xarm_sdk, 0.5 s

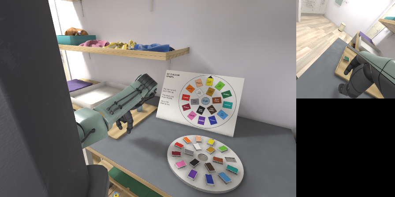R 401 -116 67, -2 -1 -100, 71 70 -2, 19, tips 19 30 148, 20 83 150, 8 52 89, -13 48 79. Base. Camera -204 -163 484, 91 -10 -40, -11 -99 0
arm.set_servo_cartesian([401.3, -116.0, 67.1, -178.7, -0.1, 134.8])
arm.set_gripper_position(138)
arm.move_thumb(19.4, 29.5, 148.5)
arm.move_index(20.2, 82.7, 150.3)
arm.move_middle(7.7, 52.0, 89.2)
arm.move_ring(-13.3, 48.1, 79.5)
base.move(0.0, 0.0, 0.0)

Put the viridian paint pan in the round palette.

arm.set_servo_cartesian([484.1, -21.5, 48.1, -180.0, 0.1, 147.9])
arm.move_thumb(19.2, 29.6, 148.5)
arm.move_index(20.1, 82.3, 150.2)
arm.move_middle(7.4, 52.5, 89.1)
base.move(0.0, 0.1, 0.0)
